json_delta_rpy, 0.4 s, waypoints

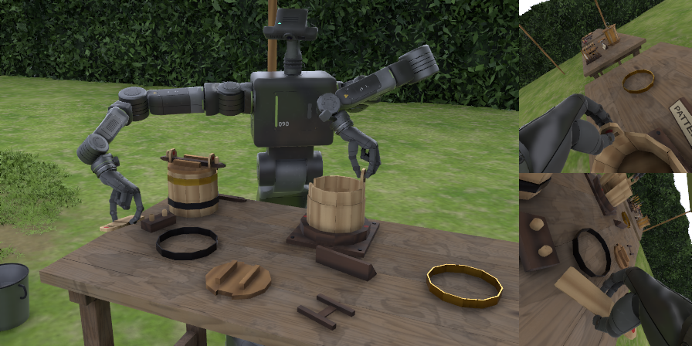R 416 -550 87, 36 -8 -93, 30 95 3, 39, tips 15 19 125, 24 73 126, 6 73 125, -10 43 56, -22 42 51. L 438 135 207, 21 1 -98, -47 -88 -11, 7, tips 14 -36 125, 23 -58 125, 6 -58 125, -10 -43 56, -22 -42 51. Base. Camera 1738 -306 638, -95 10 -31, 11 99 0

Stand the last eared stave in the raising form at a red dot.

{"right": {"position": {"x": 0.7, "y": 100.5, "z": 30.0}, "rotation": {"roll": -3.3, "pitch": -10.2, "yaw": 13.5}, "grip": 0.26, "thumb": {"thumb_x": 0.8, "thumb_y": 11.2, "thumb_z": -1.7}, "index": {"index_x": -0.2, "index_y": -6.2, "index_z": -1.0}, "middle": {"middle_x": -0.2, "middle_y": -6.7, "middle_z": -1.8}, "ring": {"ring_x": -0.1, "ring_y": 0.3, "ring_z": -0.1}, "little": {"little_x": 0.4, "little_y": 0.0, "little_z": -0.1}}, "left": {"position": {"x": 0.0, "y": 0.0, "z": 20.0}, "rotation": {"roll": -0.2, "pitch": -0.4, "yaw": -0.1}, "grip": 0.21, "thumb": {"thumb_x": -0.1, "thumb_y": 6.6, "thumb_z": 0.0}, "index": {"index_x": 0.1, "index_y": -7.1, "index_z": 0.0}, "middle": {"middle_x": 0.0, "middle_y": -6.3, "middle_z": 0.0}, "ring": {"ring_x": 0.0, "ring_y": 2.6, "ring_z": 4.6}, "little": {"little_x": 0.5, "little_y": 1.6, "little_z": 3.1}}, "base": {"forward": 0.0, "left": 0.1, "turn_left": 0.0}}
